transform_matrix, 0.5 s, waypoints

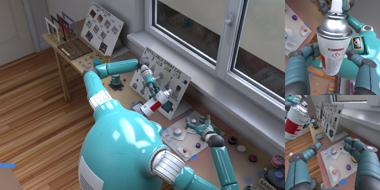R 417 -20 241, 34 88 -33, 89 -42 -18, 60, tips 0 -39 145, 12 38 146, -12 38 146. L 335 188 281, -28 -88 -39, -54 -19 82, 59, tips 0 39 145, 12 -37 146, -12 -37 147. Base. Camera -557 -831 1562, 45 58 -68, 78 -62 -1
right matrix: 0.296 0.891 0.343 0.417 0.234 -0.416 0.879 -0.020 0.926 -0.180 -0.331 0.241; gripper: 0.060; thumb: 0.000 -0.039 0.145; index: 0.012 0.038 0.146; middle: -0.012 0.038 0.146
left matrix: 0.795 -0.535 -0.284 0.335 -0.442 -0.193 -0.876 0.188 0.414 0.822 -0.390 0.281; gripper: 0.059; thumb: 0.000 0.039 0.145; index: 0.012 -0.037 0.146; middle: -0.012 -0.037 0.147
base: 0.000 0.000 0.000

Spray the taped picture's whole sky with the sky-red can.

right matrix: 0.191 0.980 0.052 0.397 0.168 -0.085 0.982 0.028 0.967 -0.179 -0.180 0.262; thumb: 0.000 -0.040 0.145
left matrix: 0.768 -0.444 -0.461 0.294 -0.629 -0.389 -0.673 0.170 0.120 0.807 -0.578 0.304; gripper: 0.044; thumb: 0.000 0.004 0.134; index: 0.012 -0.009 0.139; middle: -0.012 -0.008 0.140
